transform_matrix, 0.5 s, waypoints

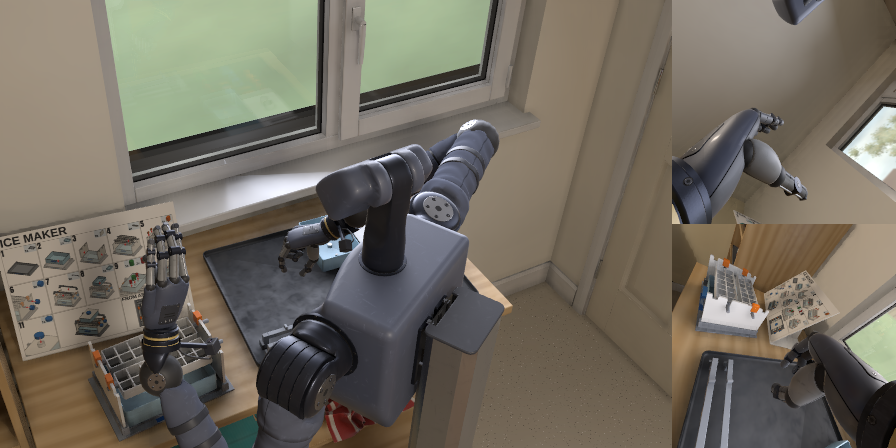R 413 -269 187, 16 15 -98, 85 47 21, 16, tips 15 25 124, 15 68 125, 6 43 74, -10 40 66, -21 39 60. L 393 168 589, 73 -49 47, 56 4 -83, 96, tips 15 12 123, 21 -106 124, 4 -106 125, -13 -107 122, -28 -104 102. Base. Camera -402 930 1532, 39 -66 -64, -85 -53 3
right matrix: -0.495 0.854 0.160 0.413 0.867 0.474 0.153 -0.269 0.055 0.215 -0.975 0.187; gripper: 0.016; thumb: 0.015 0.025 0.124; index: 0.015 0.068 0.125; middle: 0.006 0.043 0.074; ring: -0.010 0.040 0.066; little: -0.021 0.039 0.060
left matrix: -0.394 0.556 0.732 0.393 -0.868 0.036 -0.495 0.168 -0.301 -0.831 0.468 0.589; gripper: 0.096; thumb: 0.015 0.012 0.123; index: 0.021 -0.106 0.124; middle: 0.004 -0.106 0.125; ring: -0.013 -0.107 0.122; little: -0.028 -0.104 0.102
base: 0.000 0.000 0.000

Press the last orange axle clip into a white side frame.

right matrix: -0.088 0.983 0.159 0.307 0.987 0.064 0.149 -0.437 0.137 0.170 -0.976 0.185; middle: 0.006 0.044 0.073; ring: -0.010 0.040 0.065; little: -0.022 0.039 0.059
left matrix: -0.393 0.555 0.733 0.392 -0.869 0.036 -0.494 0.168 -0.301 -0.831 0.468 0.589
